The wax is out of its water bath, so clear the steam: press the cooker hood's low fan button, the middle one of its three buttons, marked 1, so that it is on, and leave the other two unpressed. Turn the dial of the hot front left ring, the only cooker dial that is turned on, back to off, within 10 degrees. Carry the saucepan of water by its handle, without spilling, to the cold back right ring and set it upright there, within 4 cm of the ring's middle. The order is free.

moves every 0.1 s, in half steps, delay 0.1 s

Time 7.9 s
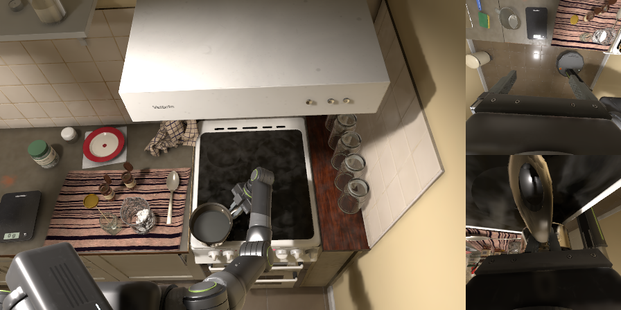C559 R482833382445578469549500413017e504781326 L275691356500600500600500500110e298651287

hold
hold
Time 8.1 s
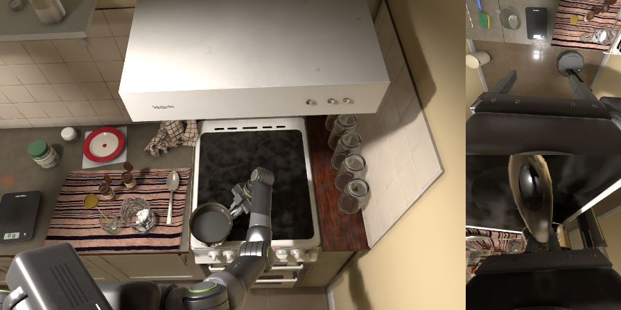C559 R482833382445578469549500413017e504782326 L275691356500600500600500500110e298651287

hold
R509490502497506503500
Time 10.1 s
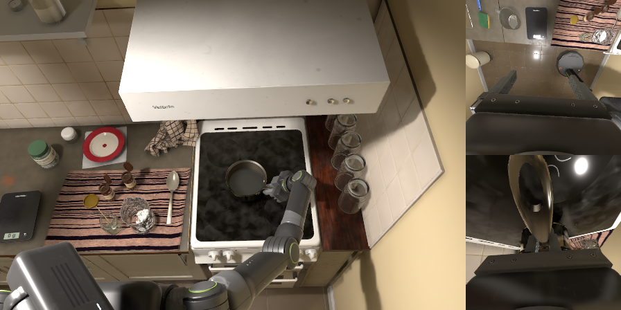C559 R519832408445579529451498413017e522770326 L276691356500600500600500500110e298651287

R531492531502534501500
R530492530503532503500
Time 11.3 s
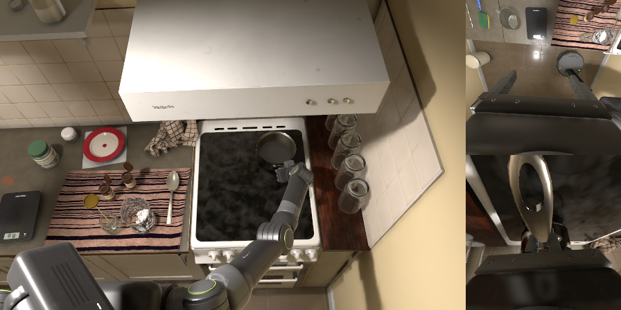C559 R536835431484580558403498476017e516765337 L276691356500600500600500500110e297651287

R496510505504514501500
R497504500504508501500
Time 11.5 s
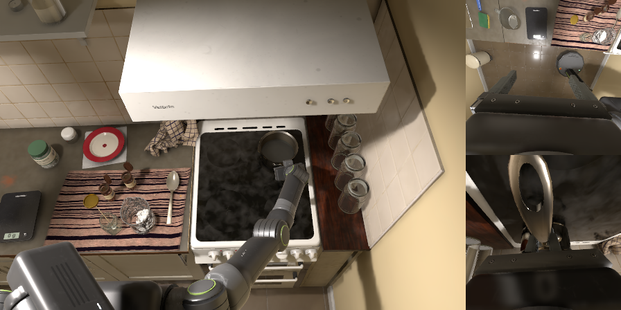C559 R536837433489580559401498484017e514765338 L276691356500600500600500500110e297651287

R497502495503504500500
R495502493502502501500
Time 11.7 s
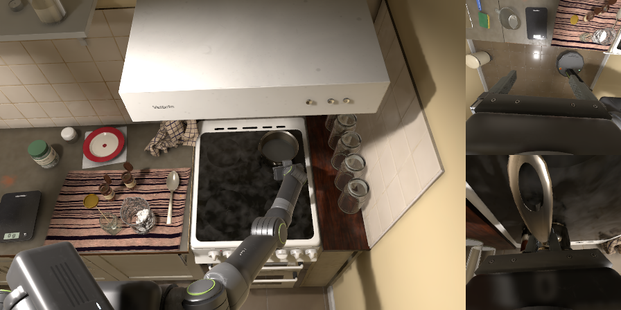C559 R536838434491580560401499487017e513765339 L275691356500600500600500500110e297651287

hold
hold
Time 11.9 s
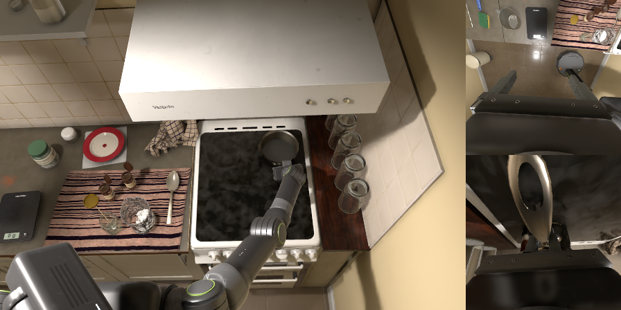C559 R536838434491579560401499487017e513764339 L275691356500600500600500500110e297651287

hold
R498502493501500498533
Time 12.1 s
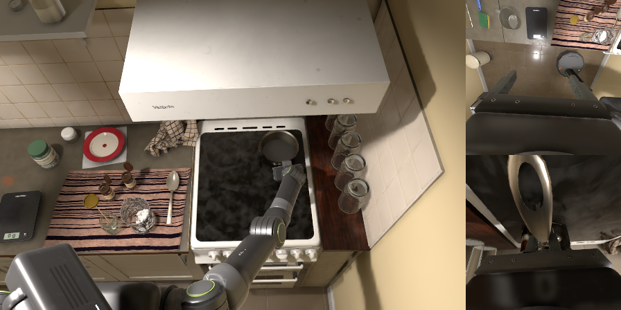C559 R536838434491579560401499487017e513764339 L275691356500600500600500500110e298650287

hold
hold
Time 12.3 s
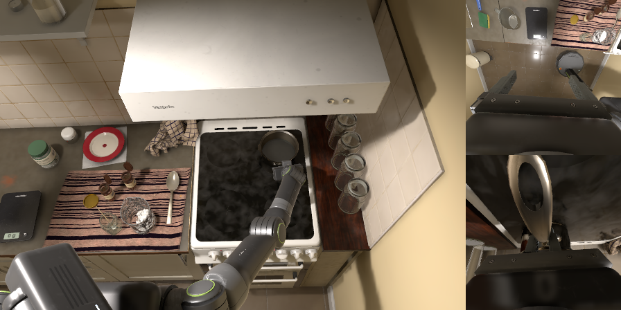C559 R535838434492579560401500487017e513765339 L275691356500600500600500500110e298650287

hold
R498498496
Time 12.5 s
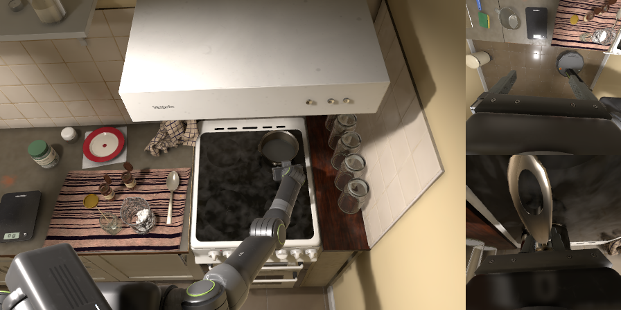C559 R535839434492579561401500487041e513765338 L275691356500600500600500500110e298650287

hold
R499484492
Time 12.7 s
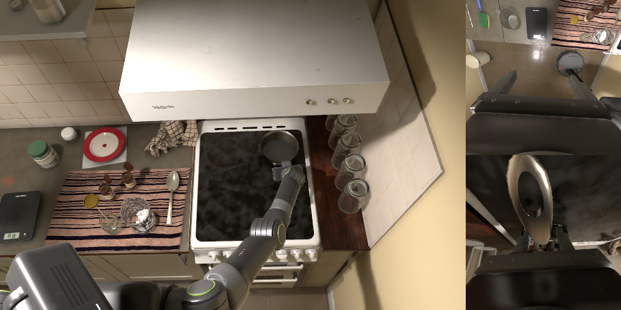C559 R535839434492579561401500487050e513765339 L275691356500600500600500500110e298650287

R502464486
R499442483504496498500
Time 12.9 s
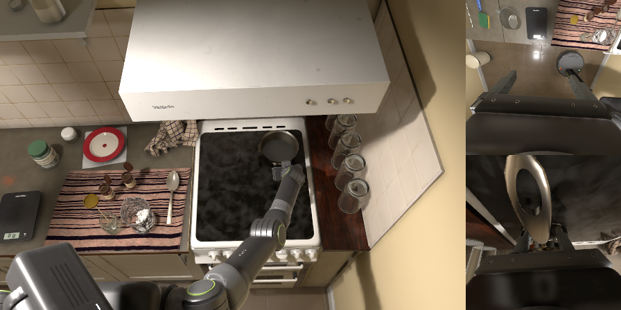C559 R535837433492579561401500487050e515769334 L275691356500600500600500500110e298651287

R490420487507488495500 L502498494
R478402489512476486500
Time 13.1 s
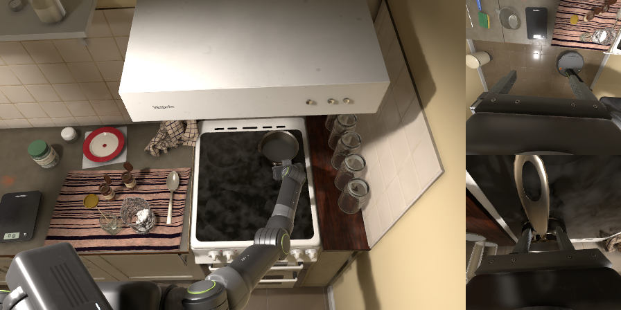C559 R535830432492578562401501485050e518772327 L275691356500600500600500500110e298651287

R460392485520460473500
R453400469527452462486
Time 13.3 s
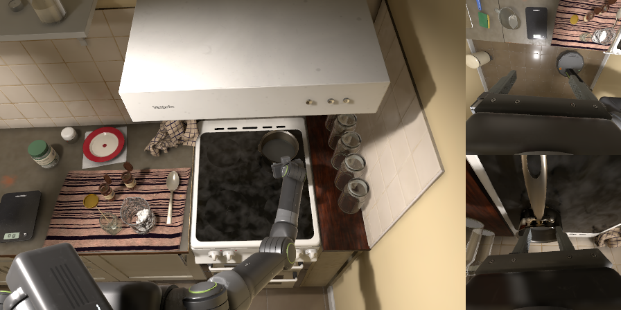C559 R532818430490575565404510474050e522774321 L275691356500600500600500500110e298651287

R461422447533456457500
R480452421538466458500
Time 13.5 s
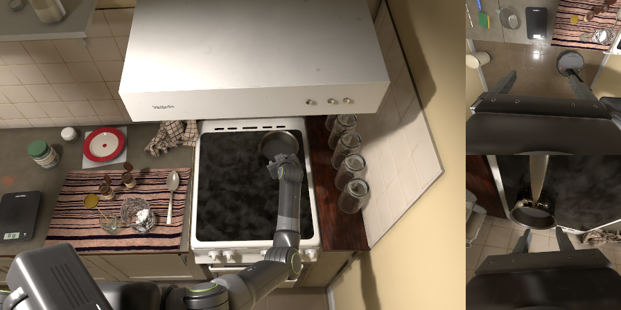C559 R527808426489570571413528460050e526777311 L275691356500600500600500500110e298650287

R505482397539478463500
R518502385540486471500
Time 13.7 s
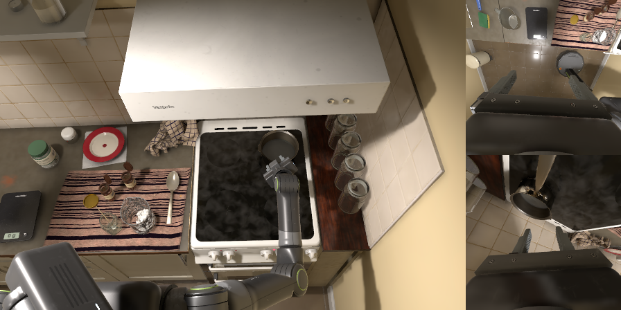C559 R525804417491560579423547456045e530780295 L275691356500600500600500500110e298651287

R522514380539490475500
R518518379536492473500
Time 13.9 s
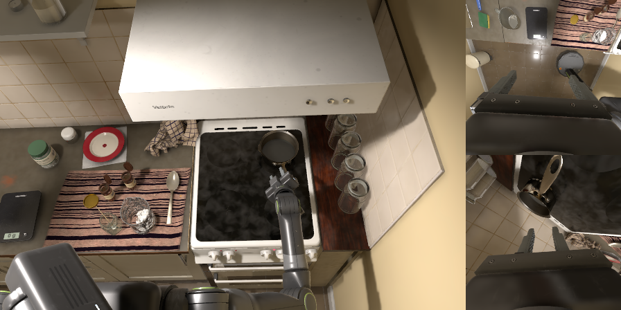C559 R527805403493549587431561461036e533779278 L275691356500600500600500500110e298650287

R511516378534492469500
R506514377534492466500
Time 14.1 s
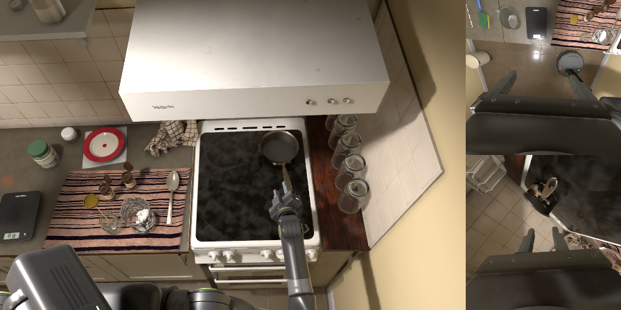C559 R529807390495537593439573468036e533778263 L276691356500600500600500500110e298650287

R506514375532492465500
R506510372530496465500
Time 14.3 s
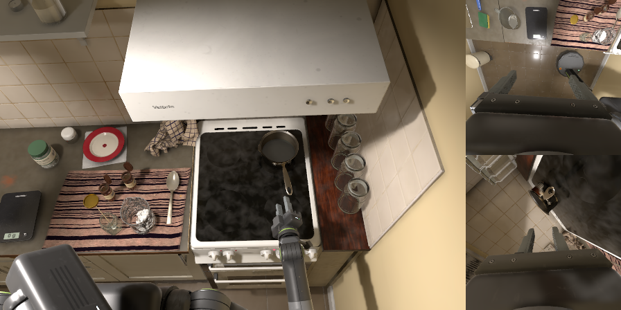C559 R529808377496526596451583476036e531775249 L275691356500600500600500500110e298650288

R506506372527498468500
R507502380524500471500
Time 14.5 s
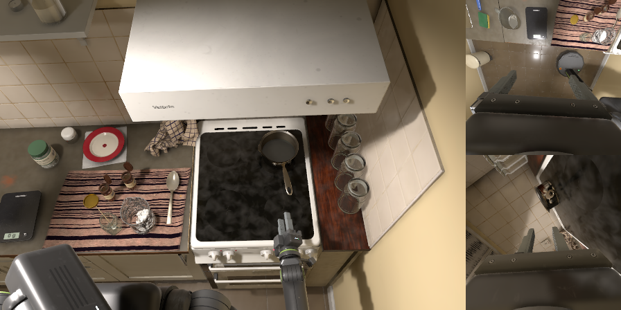C559 R530809363498516599462591484036e528772238 L275691356500600500600500500110e298650288

R505502395519500474500
R505502416515502479500
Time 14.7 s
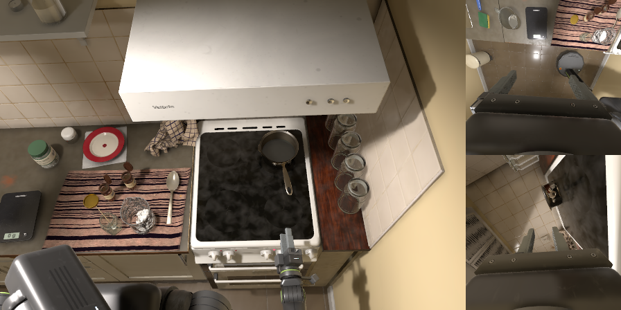C559 R530809350499508600472596492036e525769230 L275691356500600500600500500110e298650288

R505500439511502483500
R502500463508502491500
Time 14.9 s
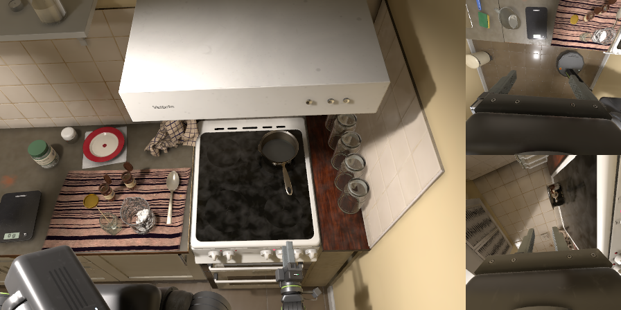C559 R531809341500503600479598497036e523767225 L275691356500600500600500500110e298650288

R503500484504500495500
hold
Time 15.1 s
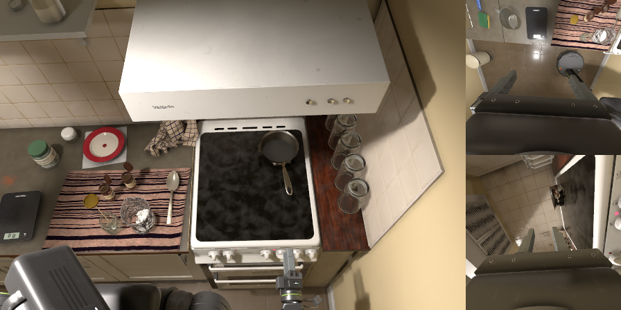C559 R531809338500501600482598499036e523767224 L275691356500600500600500500110e298650288

hold
hold
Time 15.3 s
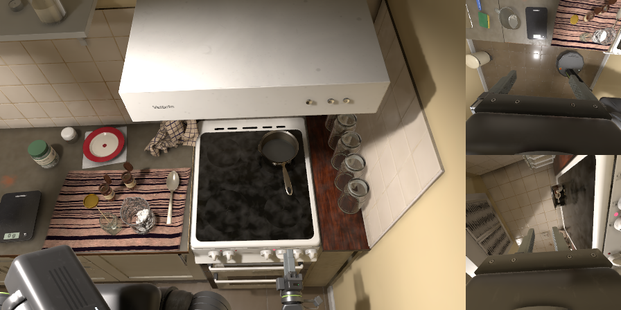C559 R531809338500501600483598499036e523767225 L275691356500600500600500500110e298650288

hold
hold
R501502498
